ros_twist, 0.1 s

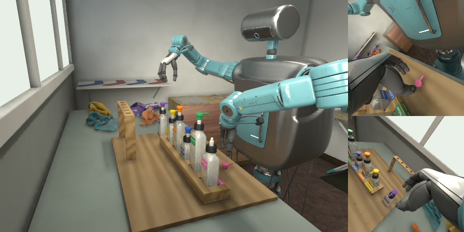R 391 -342 311, -7 19 -98, 95 32 0, 44, tips 15 17 124, 24 77 125, 6 76 126. L 306 92 98, 0 0 -100, 33 94 0, 44, tips 15 -17 124, 24 -76 125, 6 -76 125. Base. Camera 749 745 447, -32 -90 -28, -94 33 2

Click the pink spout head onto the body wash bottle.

right_twist: {linear: {x: 0.000, y: 0.000, z: 0.000}, angular: {x: 0.00, y: 0.00, z: 0.00}}
right_gripper: {position: 0.044}
right_thumb: {thumb_x: 0.000, thumb_y: 0.000, thumb_z: 0.000}
right_index: {index_x: 0.000, index_y: 0.000, index_z: 0.000}
right_middle: {middle_x: 0.000, middle_y: 0.000, middle_z: 0.000}
left_twist: {linear: {x: 0.001, y: -0.001, z: -0.058}, angular: {x: 0.00, y: 0.00, z: 0.00}}
left_gripper: {position: 0.044}
left_thumb: {thumb_x: 0.000, thumb_y: 0.000, thumb_z: 0.000}
left_index: {index_x: 0.000, index_y: 0.000, index_z: 0.000}
left_middle: {middle_x: 0.000, middle_y: 0.000, middle_z: 0.000}
cmd_vel: {linear: {x: 0.000, y: 0.000}, angular: {z: 0.00}}
